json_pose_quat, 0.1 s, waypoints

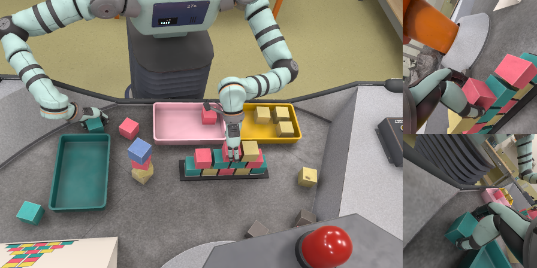R 355 -339 36, 0 0 -100, -22 98 0, 45, tips 13 10 105, 17 68 106, 3 68 105. L 602 79 144, 3 20 -98, -99 17 0, 51, tips 12 -6 104, 19 -70 105, 3 -70 106. Base. Camera 1037 -256 1031, -49 24 -84, 25 96 13
{"right": {"position": [0.355, -0.339, 0.036], "rotation": [0.002, 0.109, -0.994, -0.001], "gripper": 0.045, "thumb": [0.013, 0.010, 0.105], "index": [0.017, 0.068, 0.106], "middle": [0.003, 0.068, 0.105]}, "left": {"position": [0.602, 0.079, 0.144], "rotation": [0.079, -0.641, 0.761, 0.067], "gripper": 0.051, "thumb": [0.012, -0.006, 0.104], "index": [0.019, -0.070, 0.105], "middle": [0.003, -0.070, 0.106]}, "base": [0.000, 0.000, 0.000]}

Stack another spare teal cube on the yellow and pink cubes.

{"right": {"position": [0.354, -0.340, 0.037], "rotation": [-0.001, 0.104, -0.995, -0.001], "gripper": 0.029, "thumb": [0.016, 0.049, 0.092], "index": [0.017, 0.043, 0.099], "middle": [0.004, 0.055, 0.101]}, "left": {"position": [0.602, 0.078, 0.144], "gripper": 0.064, "thumb": [0.012, -0.001, 0.104], "index": [0.019, -0.077, 0.106], "middle": [0.003, -0.077, 0.106]}, "base": [0.000, 0.000, 0.001]}
